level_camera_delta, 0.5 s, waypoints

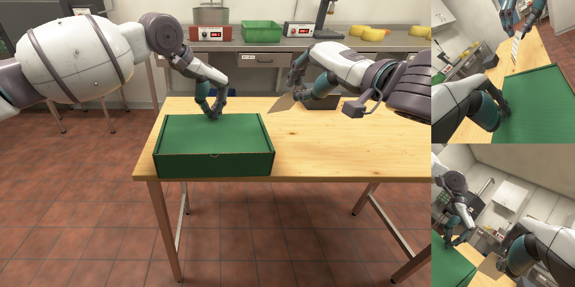R 196 198 482, -22 74 64, -24 -67 70, 15, tips 22 39 153, 30 75 154, 6 75 154. L -10 308 555, 1 100 1, -87 1 -50, 0, tips 19 -53 149, 33 -61 153, 5 -63 153. Base. Head 0 37. Camera 412, 0 60 80, 100 0 0

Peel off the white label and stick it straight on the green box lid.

R542498512497498498501t500500500i500499500m500499500 L500502500500500500500t500503500i500496502m500499501 B500500500
